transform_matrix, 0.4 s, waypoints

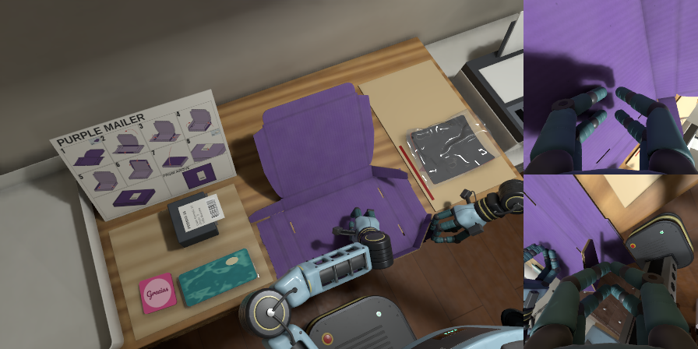R 330 -213 38, 0 61 -79, -63 -62 -48, 0, tips 18 -7 131, 19 6 130, -19 7 130, -19 -7 130. L 449 -31 23, 46 -28 -84, 72 -43 54, 11, tips 19 14 131, 19 -13 131, -19 -13 131, -19 14 131. Base. Camera 321 331 1030, 35 -14 -93, -39 -92 0
right matrix: 0.780 -0.626 0.003 0.330 -0.498 -0.617 0.609 -0.213 -0.379 -0.476 -0.793 0.038; gripper: 0.000; thumb: 0.018 -0.007 0.131; index: 0.019 0.006 0.130; middle: -0.019 0.007 0.130; ring: -0.019 -0.007 0.130
left matrix: 0.512 0.725 0.462 0.449 0.859 -0.430 -0.278 -0.031 -0.003 0.539 -0.842 0.023; gripper: 0.011; thumb: 0.019 0.014 0.131; index: 0.019 -0.013 0.131; middle: -0.019 -0.013 0.131; ring: -0.019 0.014 0.131
base: 0.000 0.000 0.000

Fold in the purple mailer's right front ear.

right matrix: 0.704 -0.710 0.004 0.392 -0.685 -0.678 0.268 -0.179 -0.188 -0.191 -0.963 0.046; thumb: 0.018 -0.005 0.130; index: 0.019 0.003 0.129; middle: -0.019 0.003 0.129; ring: -0.019 -0.002 0.129
left matrix: 0.507 0.731 0.457 0.450 0.862 -0.429 -0.272 -0.032 -0.002 0.532 -0.847 0.010; gripper: 0.033; index: 0.019 -0.035 0.135; middle: -0.019 -0.039 0.136
